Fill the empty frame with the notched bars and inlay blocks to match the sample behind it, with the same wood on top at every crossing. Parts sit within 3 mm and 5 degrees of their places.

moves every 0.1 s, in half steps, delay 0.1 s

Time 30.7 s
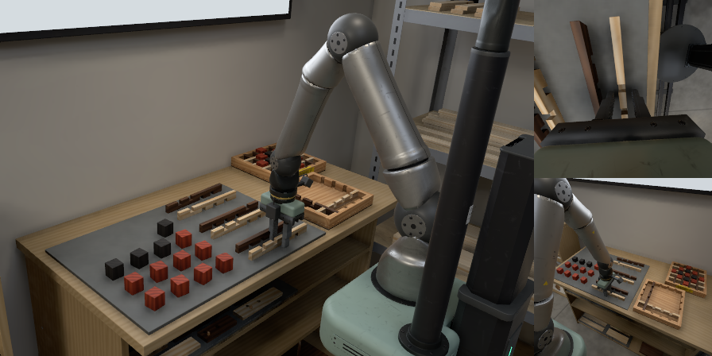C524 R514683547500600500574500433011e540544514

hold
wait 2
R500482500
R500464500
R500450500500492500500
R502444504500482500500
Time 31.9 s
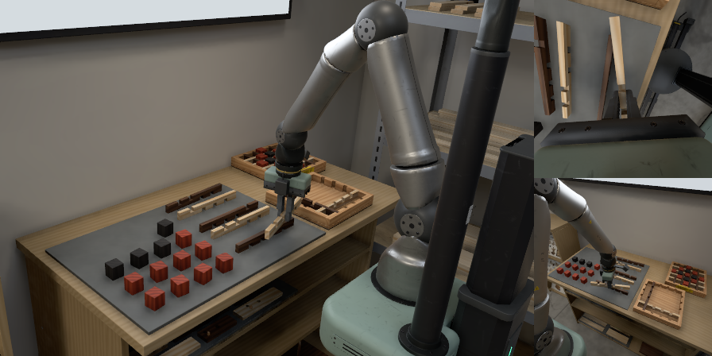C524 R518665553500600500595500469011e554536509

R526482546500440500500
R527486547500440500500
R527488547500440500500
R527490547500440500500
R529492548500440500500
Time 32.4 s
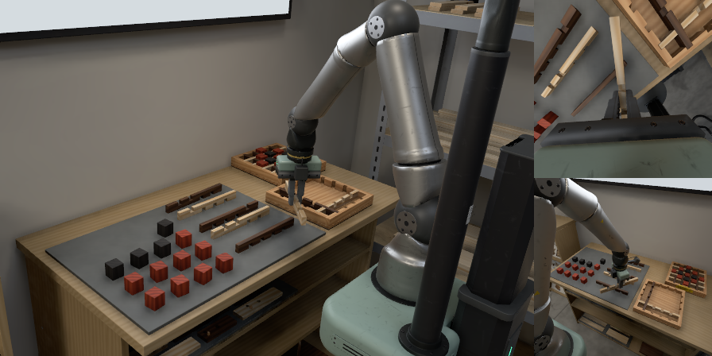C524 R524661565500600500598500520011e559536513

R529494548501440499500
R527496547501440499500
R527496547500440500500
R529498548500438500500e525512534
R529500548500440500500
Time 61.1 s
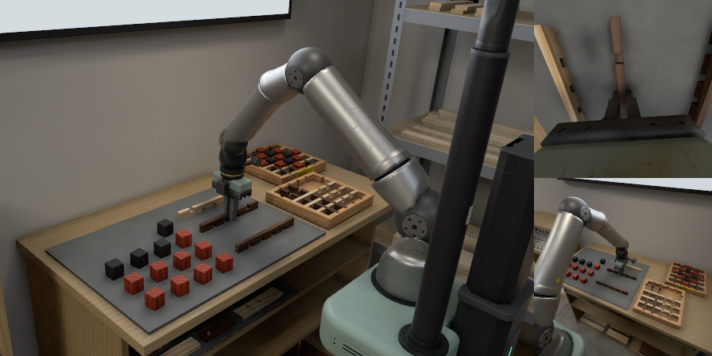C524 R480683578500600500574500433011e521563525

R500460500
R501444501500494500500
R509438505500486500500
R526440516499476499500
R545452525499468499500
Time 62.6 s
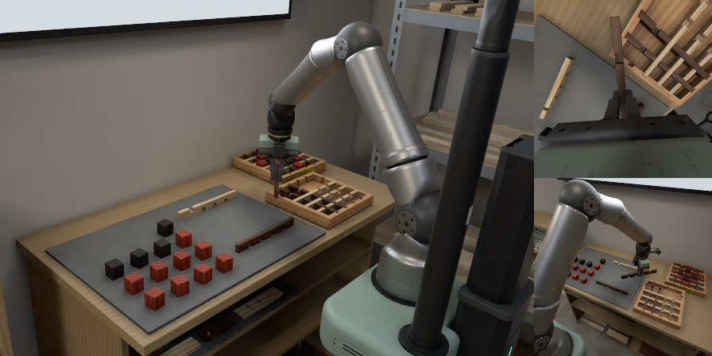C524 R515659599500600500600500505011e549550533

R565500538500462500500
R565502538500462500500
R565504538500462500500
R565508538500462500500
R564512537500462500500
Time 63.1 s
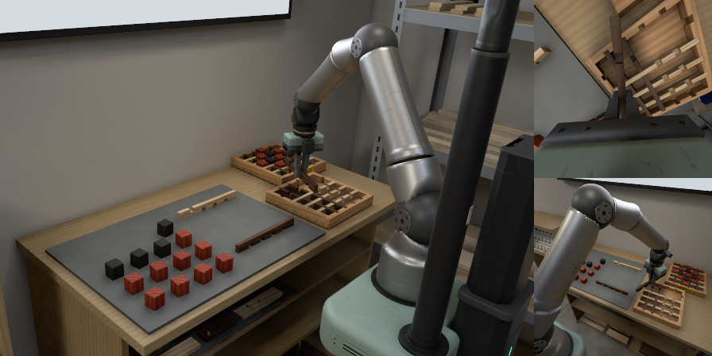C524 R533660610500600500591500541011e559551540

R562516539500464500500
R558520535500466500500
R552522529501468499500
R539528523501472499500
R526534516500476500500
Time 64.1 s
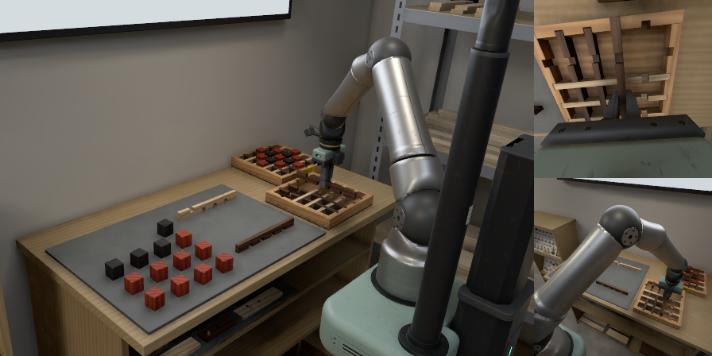C524 R551674621500600501567500575011e568560551

R500502500
hold
hold
R500502500
R500504500
R500508500
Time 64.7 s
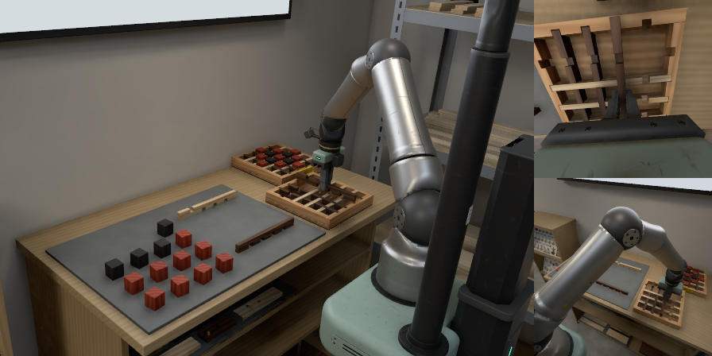C524 R551675621500600501567500575011e568560551

R500510500
R500512500
R500514500
R501518499499500499500
R500520500
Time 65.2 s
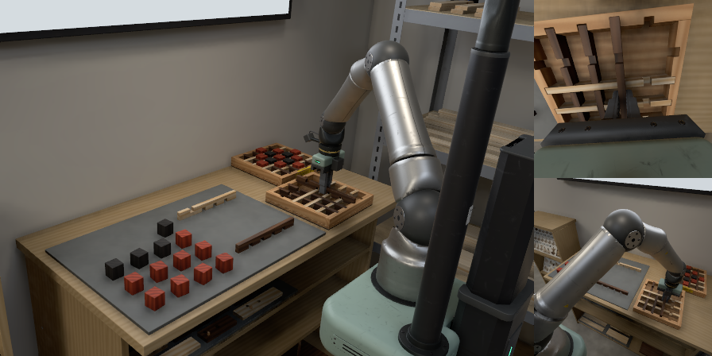C524 R551679621500600500567500575011e568562553

R500518500
R500514500
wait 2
R500500500
hold
R500500500500500500515
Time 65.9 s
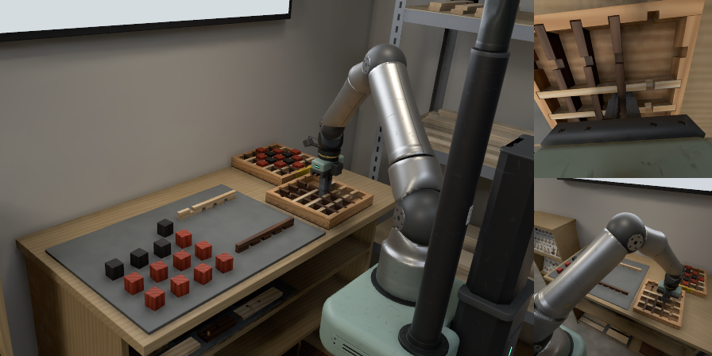C524 R551682621500600500567500575011e567564554

hold
hold
hold
R500498500
R500482500
R499464499500498500500
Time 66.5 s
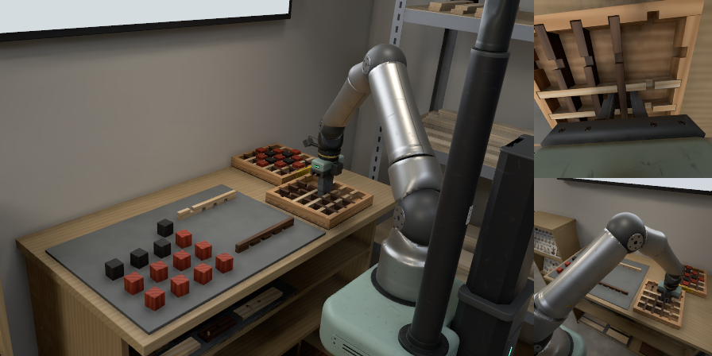C524 R551680621500600500567500575026e567563554

R494450497500490500500
R487442496500482500500e513472480
R467440491500474500500
R448446485500466500503
R431456480500462500500
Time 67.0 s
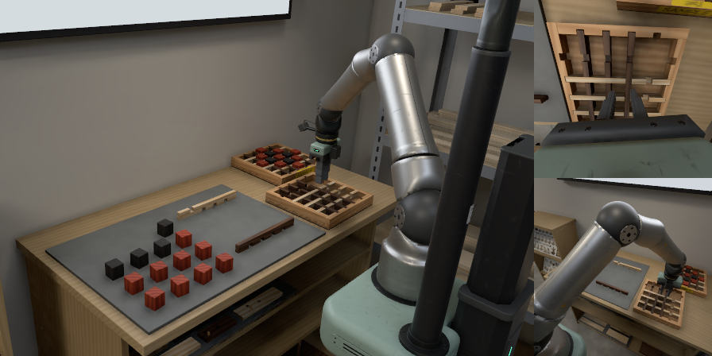C524 R546667619500600500554500584026e569557549

R430462479500464500500
R426472477499464501500
R421478476500462500500
R421482476500462500500
R420484475500464500503
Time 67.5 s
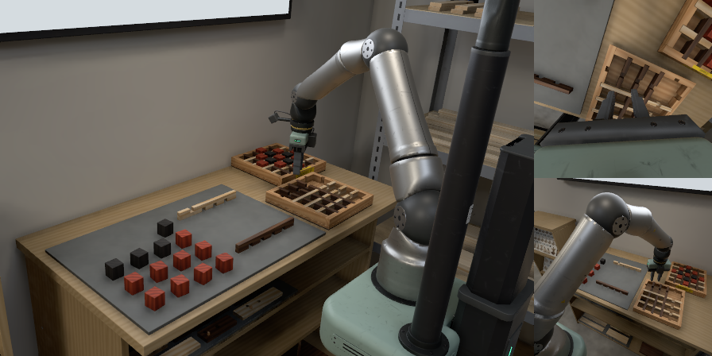C524 R526658613500600500520500598029e564554544

R421490476500464500500
R418492476500464500500
R417494475500464500500
R420496475500464500500
R420498475500464500500
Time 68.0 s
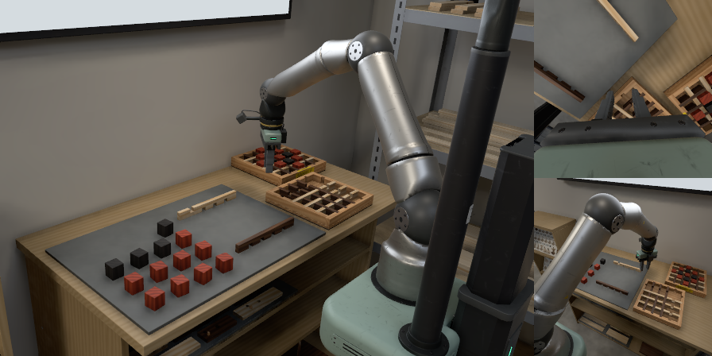C524 R501655605500600500482500598032e554556544

R420502475500462500500
R418506476499462501500
R420506478500464500500
R420510475500464500500
R421514473500464500500
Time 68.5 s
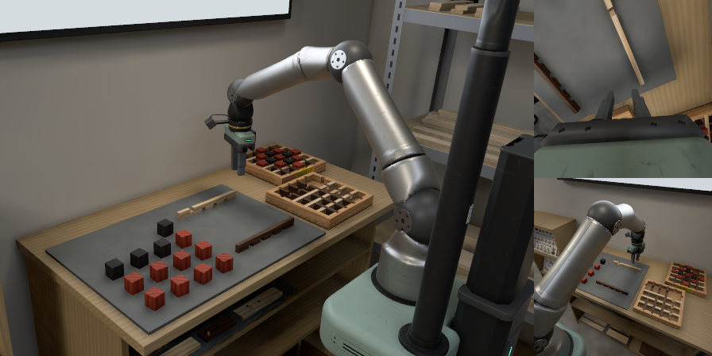C524 R479657599501600500449500586032e543563545

R427518479500466500500
R437522483500470500500
R453530486500474503500
R467536489500478503500
R483536495500488500500
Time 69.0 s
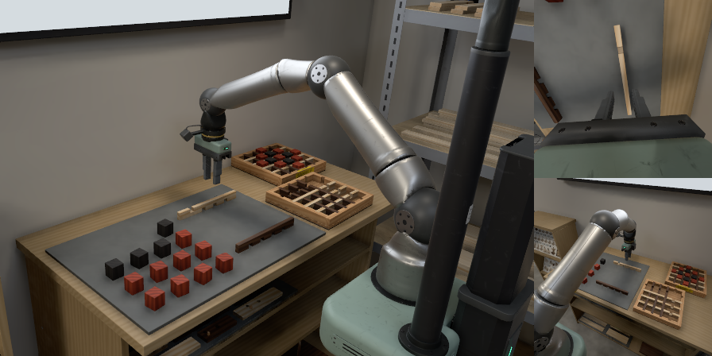C524 R464664594500600500427500569032e534573547

R493536499500496500500
R501528501
R501516501
hold
R500502500
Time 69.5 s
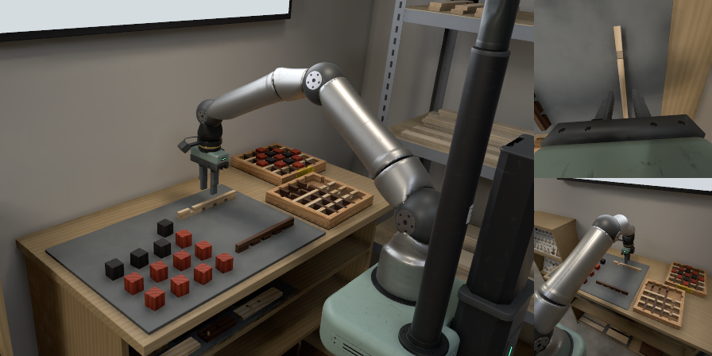C524 R463670594500600500426500567032e532576548

hold
hold
R501520499
R501540499
R500550500
R499544501
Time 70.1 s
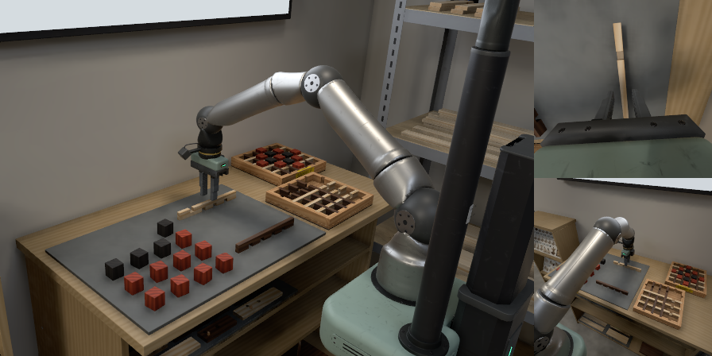C524 R463677594500600500426500567032e531579550

R500534500
R500522500
R500512500
hold
hold
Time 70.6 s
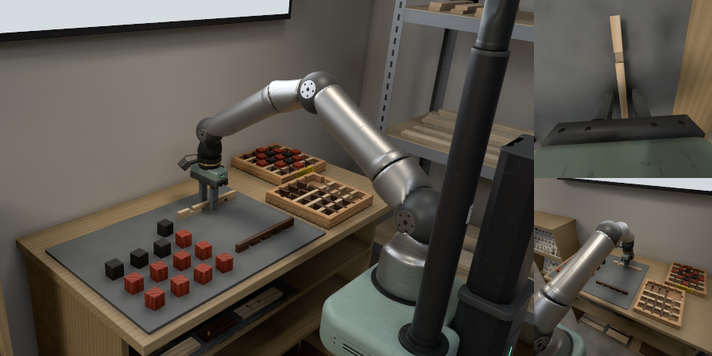C524 R463683594500600500426500567032e530581551

R500500500500500500468
R500500500
hold
hold
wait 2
R500482500
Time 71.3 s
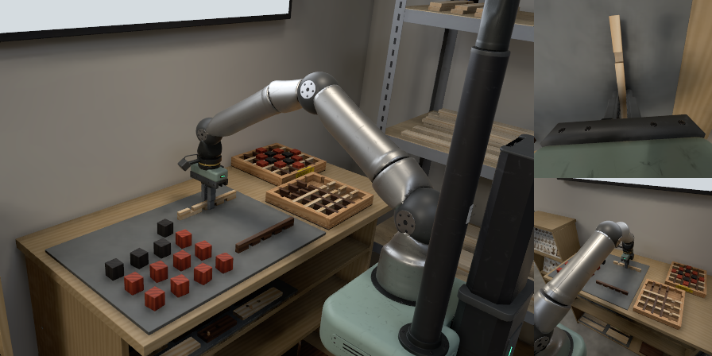C524 R463683594500600500426500567011e530582551

R500462500
R503446500500510500500
R506440503500522500500
R519444509500540500500
R535454516500554500500
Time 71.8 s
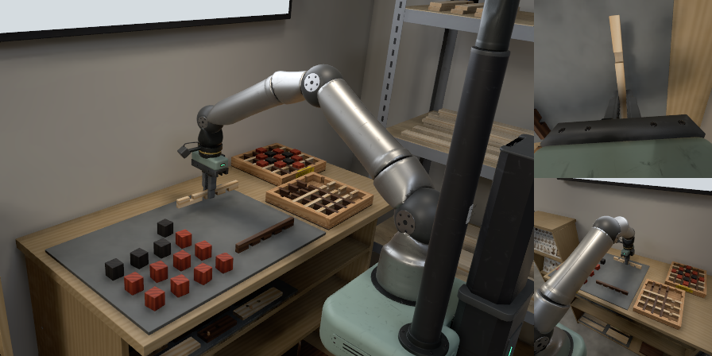C524 R464672594500600500432500573011e532576548

R545464519500562500500
R549474524499564499500
R551480525499562499500
R553484525500562500500
R556486525500564500500
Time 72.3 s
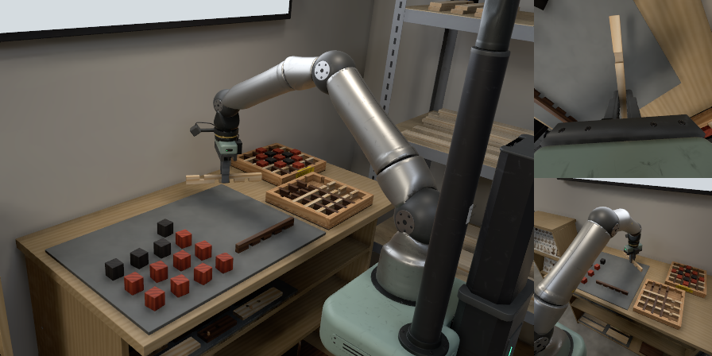C524 R477663600500600500488500599011e539566545

R556490525499564499500
R555490526500562500500
R556492525501562499500
R556494528501562499500
R555498526500562500500
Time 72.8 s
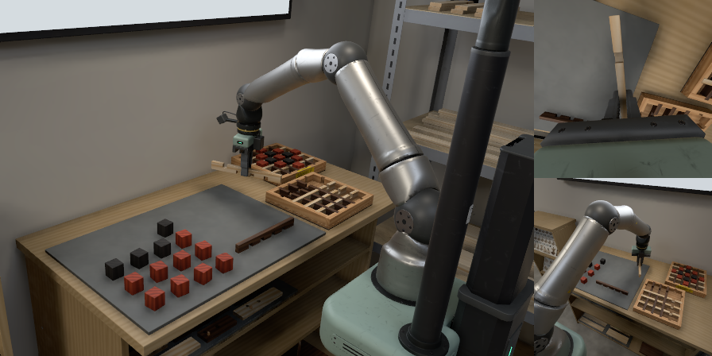C524 R492660607500600500547500588011e543561543

R556498525500564500500
R558498526500564500500
R555500526500562500500
R555502526500562500500
R555504526500562500500
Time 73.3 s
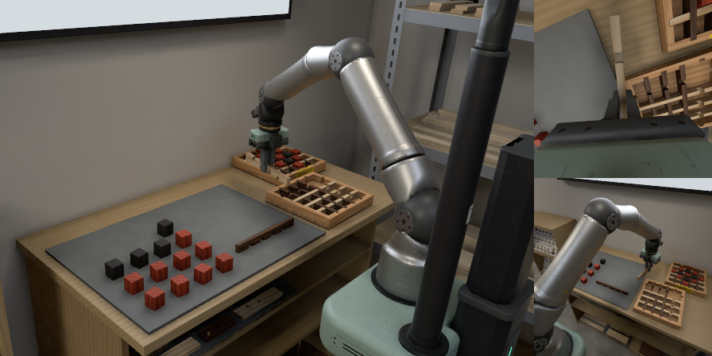C524 R508660614500600500589500545011e547560544

R556504525500562500500
R556508525500564500500
R555510526500564500500
R555512526500562500500
R555514526500562500500
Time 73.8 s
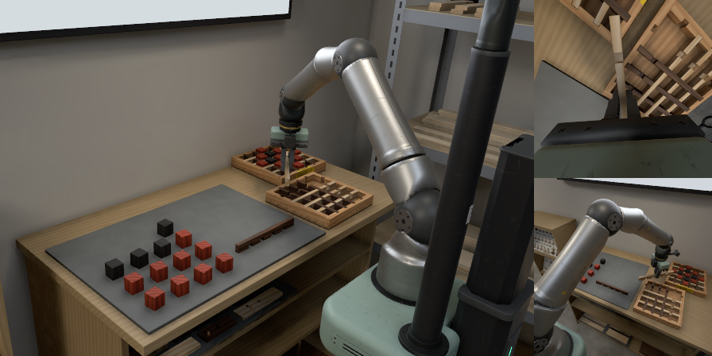C524 R523662622500600500599500486011e548561546

R550518522500560500500
R542524520500554500500
R530526514500546500500
R520528511500538500500
R512534505501522499500
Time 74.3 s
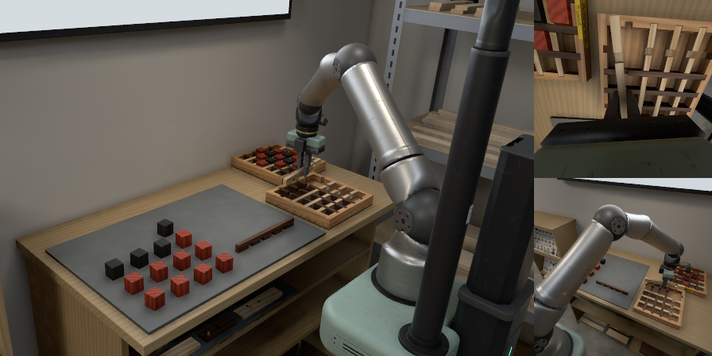C524 R534667627500600500582500442011e549564549

R501536501501508499500
R499528499500502500500
R500516500
R503506500
R500502500
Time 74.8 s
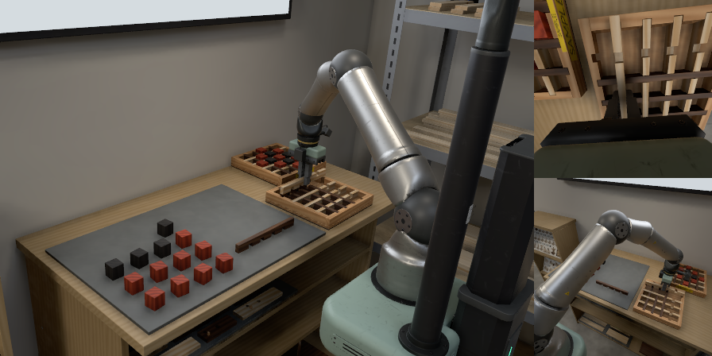C524 R535674627500600500575500434011e547568551

hold
hold
R499502499e509500502
R499504499e507500504
R500506500e500502503
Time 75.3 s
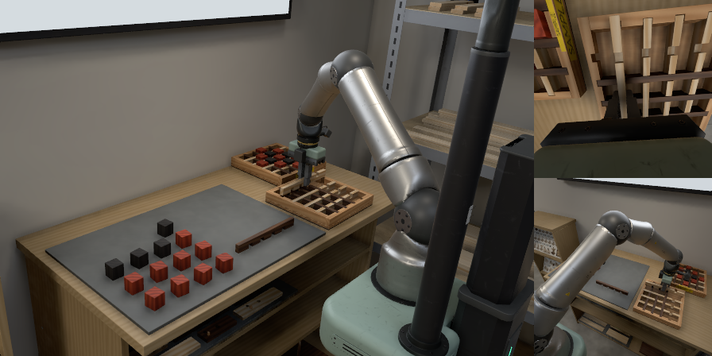C524 R535675627500600500575500434011e548568552

R500510500
R500514500
R500516500
R500520500
R500522500
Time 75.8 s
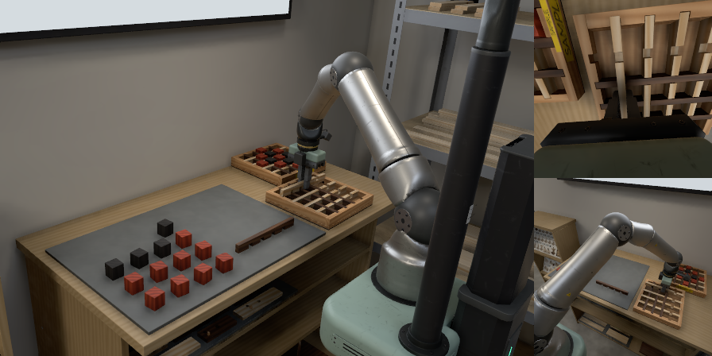C524 R535679627500600500575500434011e548570553

R500516500
R500514500
R500508500
hold
hold
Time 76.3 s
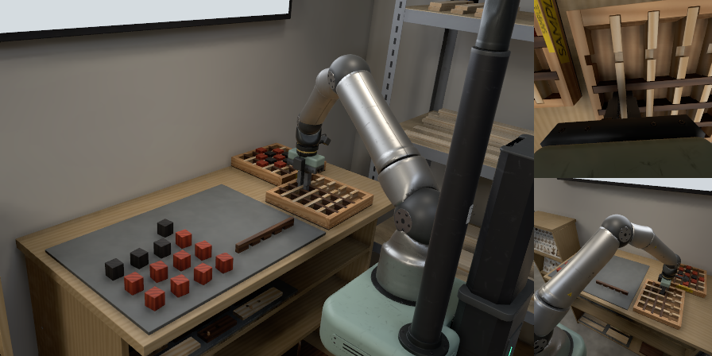C524 R535682627501600501575500434011e547571554

R500502500499500501515
hold
hold
hold
R500498500
R500482500
